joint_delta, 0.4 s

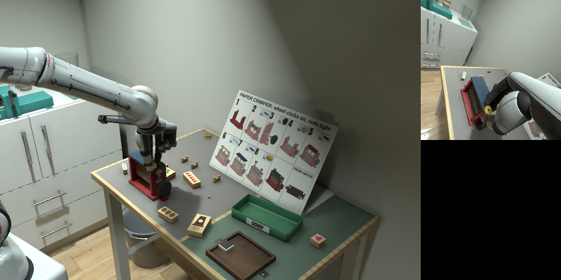R joints 18 3 119 33 43 -87, 580 -51 138, 1 1 -100, 90 44 1, 21, tips 21 43 177, 34 84 178, 9 86 178, -14 57 94, -30 55 85. Torso joints 445. Base. Camera -265 -853 831, 73 50 -47, 56 -83 0

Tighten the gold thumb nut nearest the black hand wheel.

R463460547448369757480t504537486i497484493m499484492r500500493l501501493 B500500500
